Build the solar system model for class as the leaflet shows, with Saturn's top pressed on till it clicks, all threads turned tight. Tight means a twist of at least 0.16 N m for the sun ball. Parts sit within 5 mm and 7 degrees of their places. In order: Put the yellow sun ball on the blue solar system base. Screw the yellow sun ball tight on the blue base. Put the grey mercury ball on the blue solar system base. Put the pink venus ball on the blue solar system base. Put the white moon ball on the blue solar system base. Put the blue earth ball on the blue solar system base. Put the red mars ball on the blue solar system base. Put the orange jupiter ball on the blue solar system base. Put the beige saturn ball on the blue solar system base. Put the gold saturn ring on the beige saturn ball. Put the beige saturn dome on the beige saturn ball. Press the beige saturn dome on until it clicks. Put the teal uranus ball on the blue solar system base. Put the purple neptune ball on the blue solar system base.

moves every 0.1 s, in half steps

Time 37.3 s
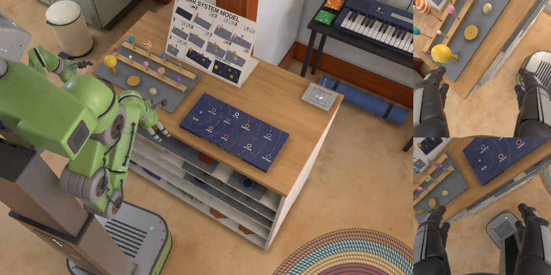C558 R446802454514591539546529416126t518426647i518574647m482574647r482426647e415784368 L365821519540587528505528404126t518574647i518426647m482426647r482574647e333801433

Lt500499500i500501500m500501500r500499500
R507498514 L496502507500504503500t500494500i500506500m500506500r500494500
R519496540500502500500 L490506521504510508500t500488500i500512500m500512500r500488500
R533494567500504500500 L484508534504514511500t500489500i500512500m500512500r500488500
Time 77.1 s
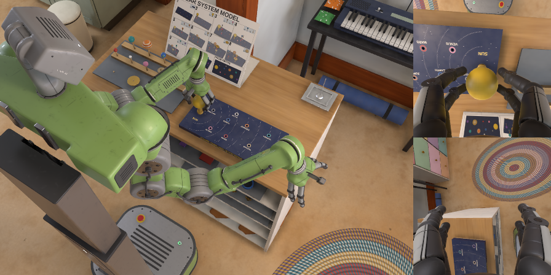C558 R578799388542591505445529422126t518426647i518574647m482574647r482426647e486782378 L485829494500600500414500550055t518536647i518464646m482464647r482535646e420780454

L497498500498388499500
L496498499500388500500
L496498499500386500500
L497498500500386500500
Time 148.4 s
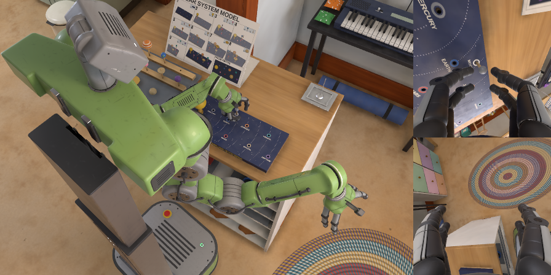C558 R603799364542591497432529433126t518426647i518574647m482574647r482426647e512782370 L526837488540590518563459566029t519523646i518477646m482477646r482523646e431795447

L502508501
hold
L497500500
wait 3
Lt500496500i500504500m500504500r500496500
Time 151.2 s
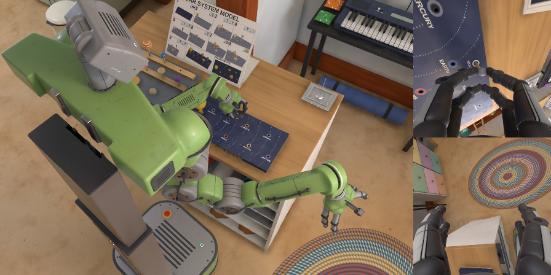C558 R603799364542591497432529433126t518426647i518574647m482574647r482426647e512782370 L526838488540590518563459566010t518513645i518486645m482495646r482506646e431795447

hold
hold
L498490499
L498482499
L497478500
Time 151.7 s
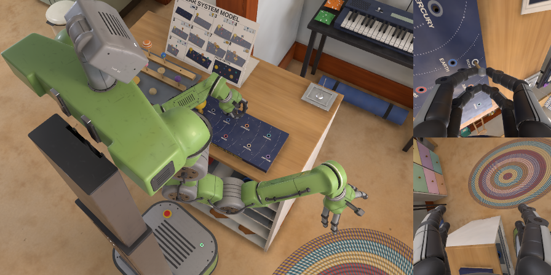C558 R603799364542591497432529433126t518426647i518574647m482574647r482426647e512782370 L526836488540590518563459566010t518513645i518486645m482495646r482506646e432794447

L497478500
L497476500
L497474500500496500500
L490474502500484500500
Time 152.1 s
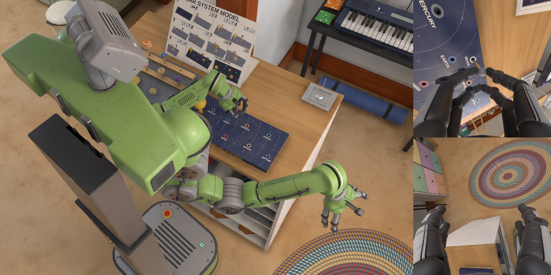C558 R603799364542591497432529433126t518426647i518574647m482574647r482426647e512782370 L526832488540590518562459567010t518513645i518486645m482495646r482506646e432794447

L482476506500472500500
L475486508500466500500
L475492508500466500500
Re500498500 L475494508500466500500e501508496
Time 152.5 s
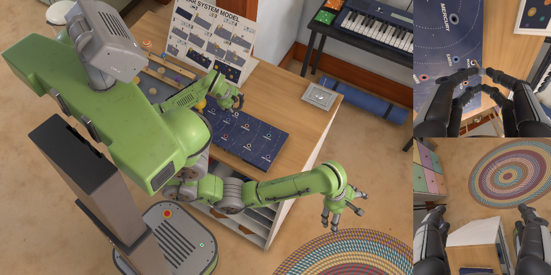C558 R603799364542591497432529433126t518426647i518574647m482574647r482426647e512782370 L522828490535590526546459579010t518513645i518486645m482495646r482506646e431794446

L477494509500466500500
L479496509500464500500
L479496509500466500500
L478496508502466501500
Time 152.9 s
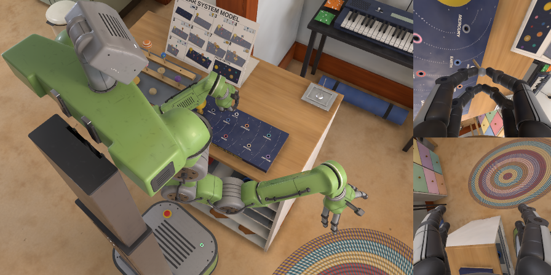C558 R603799364542591497432529433126t518426647i518574647m482574647r482426647e511782370 L518827492528590534525459588010t518513645i518486645m482495646r482506646e431795445

L477496509502466501500
L478498508500466500500
L477498509500464500500
L475498511500464500500
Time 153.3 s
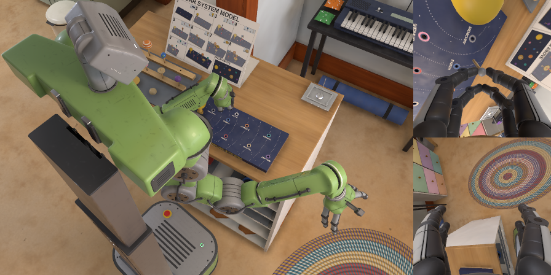C558 R603799364542591497432529433126t518426647i518574647m482574647r482426647e511782370 L513827494518590540502459591010t518513645i518486645m482495646r482506646e432794445

L474498512499466502500
L470498514499468502500
L467500514500470500500
L470510514500478500500
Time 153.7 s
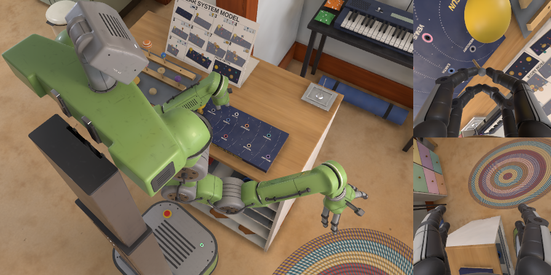C558 R603799364542591497432529433126t518426647i518574647m482574647r482426647e511782370 L508827497508590543481459589010t518513645i518486645m482495646r482506646e433794446

L477516515500488500500i499520491
L485514511i499520491
Li499520491
Li499520491
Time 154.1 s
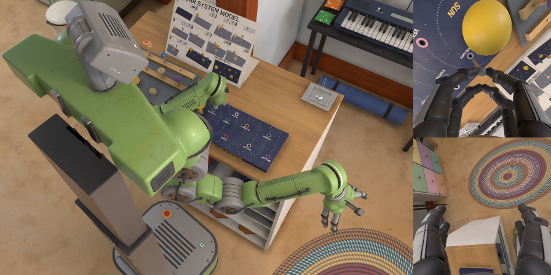C558 R603799364542591497432529433126t518426647i518574647m482574647r482426647e511782370 L504830499506590543476459588010t518513645i518486645m482495646r482506646e431795446

L497500500i499519491
Li498519491
Li498519491
Li498519491
Li498519491
Li498519491
L497498500i498519492
L496498499i498519492
